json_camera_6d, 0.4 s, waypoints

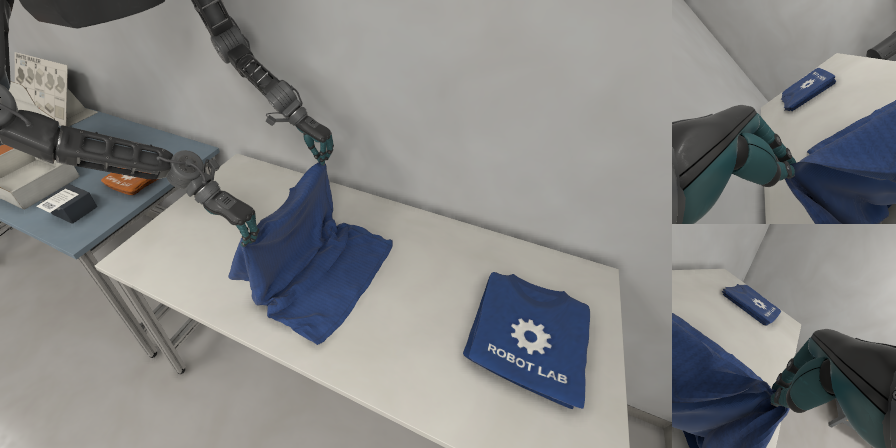R -220 32 948, 16 76 63, 88 17 -44, 0, tips 17 40 125, 22 52 126, 8 51 126, -12 47 121. L -46 -205 1187, 17 77 61, -88 -16 45, 0, tips 16 -45 124, 22 -54 127, 4 -47 124, -13 -47 122. Base. Camera 1745, 0 -73 -69
{"right": {"position": [-0.220, 0.032, 0.948], "rotation": [0.440, -0.623, 0.647, 0.883, 0.170, -0.437], "gripper": 0.000, "thumb": [0.017, 0.040, 0.125], "index": [0.022, 0.052, 0.126], "middle": [0.008, 0.051, 0.126], "ring": [-0.012, 0.047, 0.121]}, "left": {"position": [-0.046, -0.205, 1.187], "rotation": [-0.443, 0.612, -0.655, -0.881, -0.162, 0.445], "gripper": 0.000, "thumb": [0.016, -0.045, 0.124], "index": [0.022, -0.054, 0.127], "middle": [0.004, -0.047, 0.124], "ring": [-0.013, -0.047, 0.122]}, "base": [0.000, 0.000, 0.000]}

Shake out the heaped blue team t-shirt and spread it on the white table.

{"right": {"position": [-0.222, 0.032, 0.948], "rotation": [0.440, -0.622, 0.647, 0.883, 0.171, -0.436], "gripper": 0.000, "thumb": [0.020, 0.079, 0.103], "index": [0.018, 0.026, 0.113], "middle": [0.005, 0.039, 0.119], "ring": [-0.012, 0.047, 0.121]}, "left": {"position": [-0.047, -0.204, 1.186], "rotation": [-0.444, 0.613, -0.654, -0.881, -0.163, 0.445], "gripper": 0.000, "thumb": [0.020, -0.080, 0.103], "index": [0.018, -0.026, 0.113], "middle": [0.005, -0.039, 0.119], "ring": [-0.013, -0.047, 0.122]}, "base": [0.000, 0.000, 0.000]}
